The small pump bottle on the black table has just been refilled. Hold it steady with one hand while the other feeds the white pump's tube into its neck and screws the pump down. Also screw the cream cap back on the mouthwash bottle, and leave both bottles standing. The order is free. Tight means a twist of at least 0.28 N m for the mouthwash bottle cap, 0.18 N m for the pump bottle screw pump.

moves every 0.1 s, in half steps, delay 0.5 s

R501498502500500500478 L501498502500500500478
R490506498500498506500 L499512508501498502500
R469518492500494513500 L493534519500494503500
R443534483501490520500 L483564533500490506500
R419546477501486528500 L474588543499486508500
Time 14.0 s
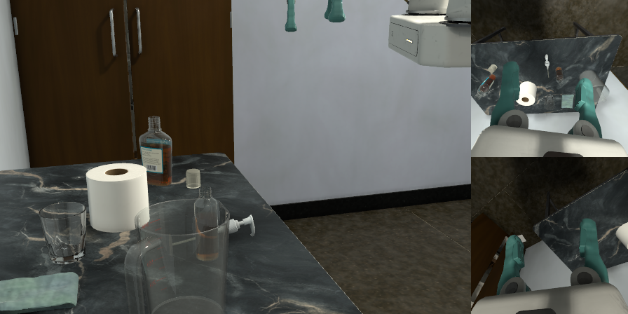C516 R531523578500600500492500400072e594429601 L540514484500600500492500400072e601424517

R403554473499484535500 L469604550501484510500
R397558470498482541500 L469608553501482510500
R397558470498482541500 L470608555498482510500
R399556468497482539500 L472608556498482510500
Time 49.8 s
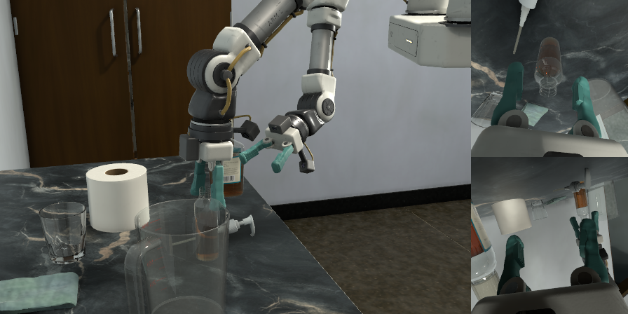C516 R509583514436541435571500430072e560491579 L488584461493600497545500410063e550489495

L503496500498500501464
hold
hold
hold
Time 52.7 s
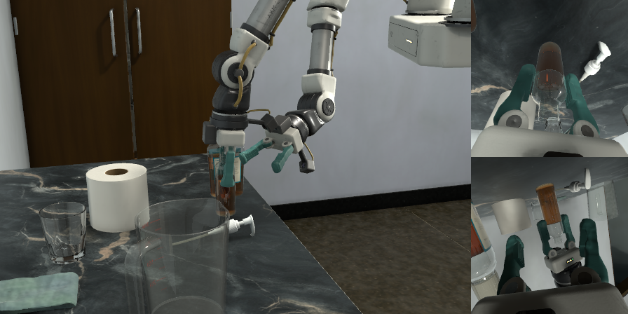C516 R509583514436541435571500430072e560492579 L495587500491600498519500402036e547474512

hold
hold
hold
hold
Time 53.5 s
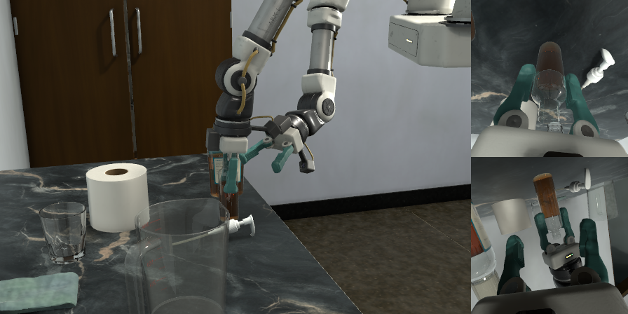C516 R509583514436541435571500430072e560492579 L495590500491600498518500402036e547475512

L504474502
L508450501
L520422499498500507500
R503498500 L534408494497498518500
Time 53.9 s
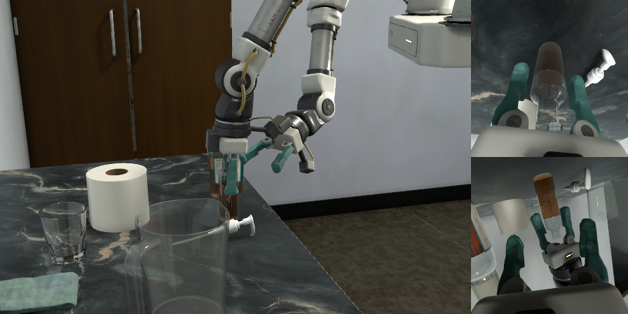C516 R509583514436541435571500430072e560492579 L495590500491600498518500402051e547476512

R497502497 L559422483493496538500
R492504491 L573456469489494554500
R487508485 L559510452486494560500
R484508482 L523554441486496557500
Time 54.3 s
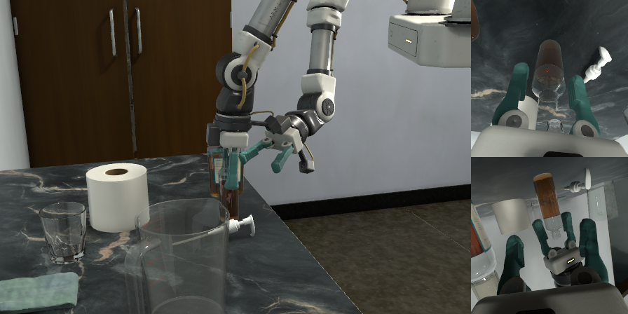C516 R509583514436541435571500430072e560492579 L496584500491600498518500402051e549468513

R483510483 L492584438489496549500
R485508486 L479588442490496543500
R493504492 L478578453493498535500
L486558465494498526500
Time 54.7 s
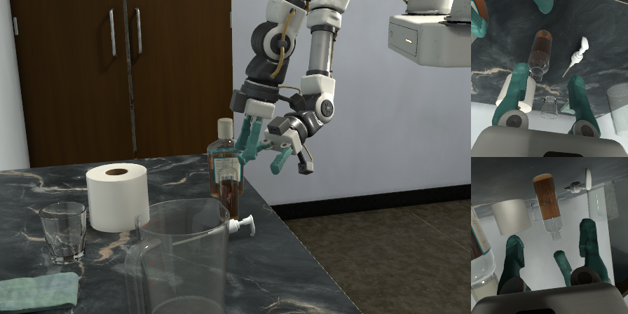C516 R508584513436541435571500430072e560493579 L505572497469595494521500402051e557453509

L493532480
hold
R500498503 L500500500498500501500
hold
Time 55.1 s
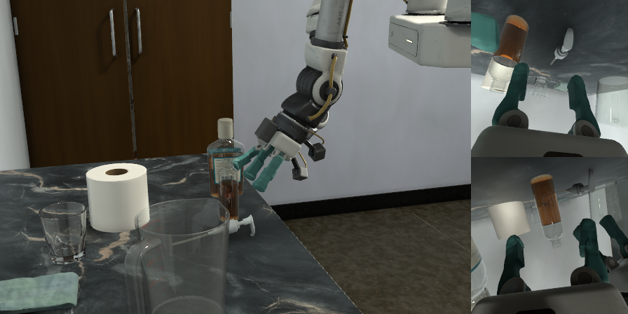C516 R505586509436541435571500430072e561498577 L505587484438577485524500403051e555473491

hold
L492510497
L479522494
L469534492
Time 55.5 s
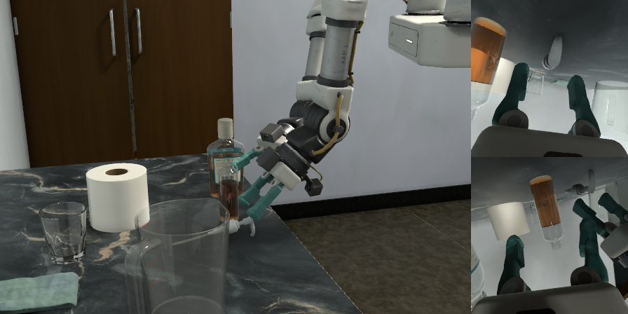C516 R505586509436541435571500430072e561498577 L504593481432571483525500403051e555479488

L464534492
L471528494
L479520497
L492510499
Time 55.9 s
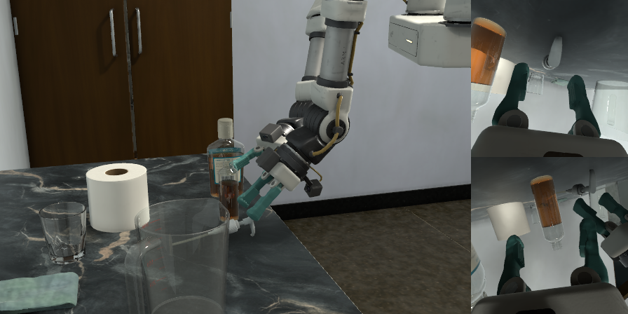C516 R504586509436541435571500430072e561498577 L503594481431571483525500403051e555480488

L497502500
hold
hold
L501496502500502500460
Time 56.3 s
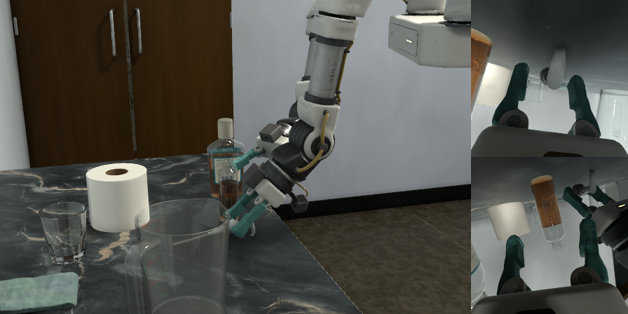C516 R504586509436541435571500430072e561498577 L496601479431571483525500403051e553488489

L501496502500502500460
L501498502500500500460
hold
L501498502500500500468
hold
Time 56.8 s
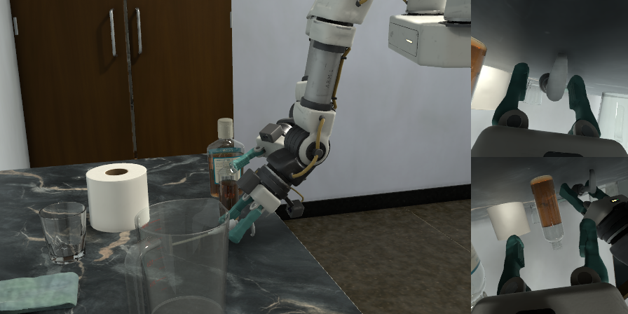C516 R504586509436541435571500430072e561498577 L495602478431571483525500403051e553490489

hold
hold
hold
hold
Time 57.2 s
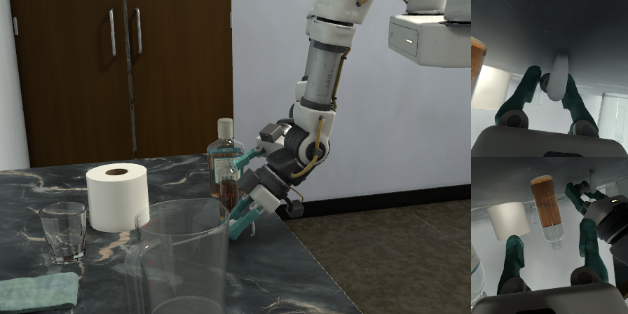C516 R504586509436541435571500430072e561498577 L495602478431571483524500403022e553490489

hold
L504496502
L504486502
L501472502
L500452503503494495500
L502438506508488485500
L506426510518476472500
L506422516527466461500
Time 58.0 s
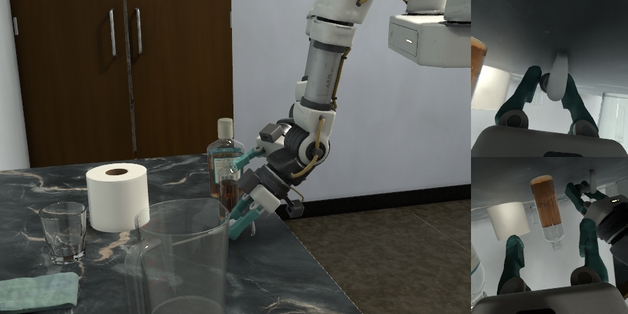C516 R504586509436541435571500430072e561498577 L495602478432571483524500403021e553489489

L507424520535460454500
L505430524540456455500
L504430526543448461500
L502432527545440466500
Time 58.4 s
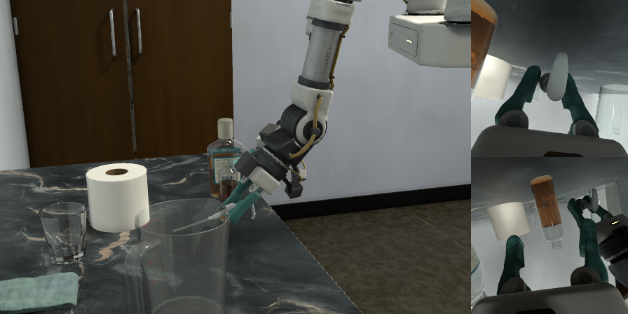C516 R504586509436541435571500430072e561498577 L495591479439577482531503405023e553477492

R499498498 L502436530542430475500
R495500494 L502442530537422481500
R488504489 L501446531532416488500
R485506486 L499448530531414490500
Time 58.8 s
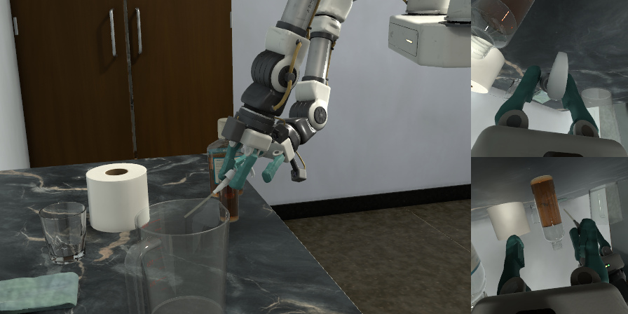C516 R504586509436541435571500430072e561498577 L496580482464593489555511417023e554465500

R482506482 L501446531533414490500
R479506479 L499444533538418491500
R478506477 L499440535542422493500
R479506479 L497440537544428496500
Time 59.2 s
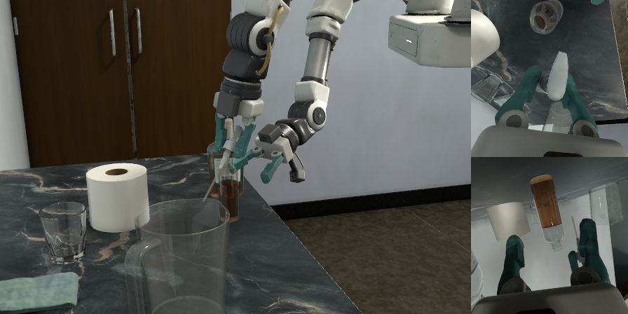C516 R503587508436541435571500430072e562500577 L496567488482598503591518462021e554458511

R482506479 L496442535548432501500
R484504482 L497448534548434506500
R488502486 L496464530540442510500
R492502491 L497482524532454509500
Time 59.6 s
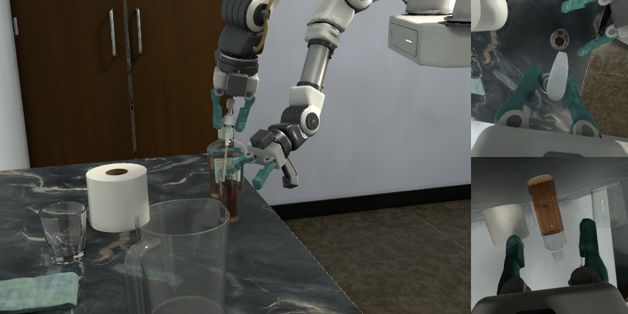C516 R498588504436541435571500430072e564506576 L496557494482597517597514520021e557453513

R493502492 L499502514519472507500
R495500494 L500514506
R496498498 L501514502501498502500
hold
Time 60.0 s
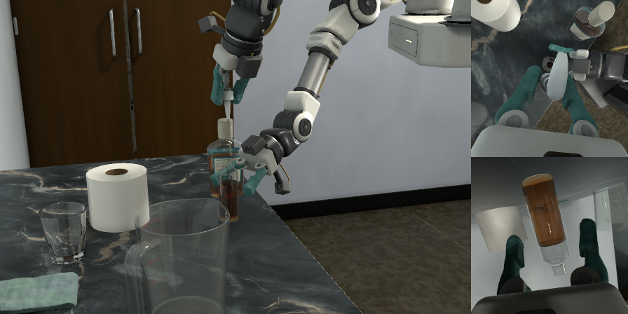C516 R495590500436541435571500430072e567514574 L495547500469589534578504562021e562447510

hold
hold
hold
hold
